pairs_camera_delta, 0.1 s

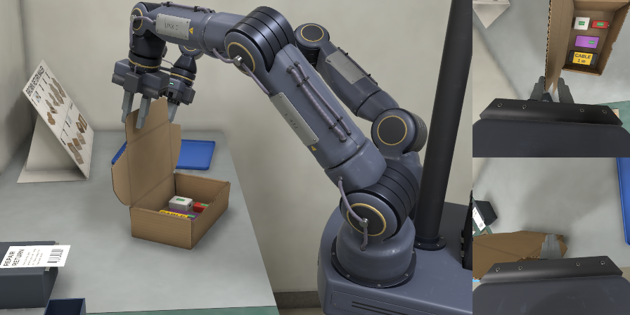R -186 -83 1438, -31 95 0, 22 7 97, 0. L -226 -83 1197, -25 87 41, 91 36 -21, 26. Base. Camera 632, 4 -93 -36

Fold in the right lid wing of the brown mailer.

R: position x=-1 y=+4 z=+1 rotation rx=+0.3 ry=+0.0 rz=+0.1 | L: position x=+1 y=+1 z=+0 rotation rx=+0.0 ry=+0.1 rz=-0.1 grip=-26 | base forward=+0 left=+0 turn_left=+0.0
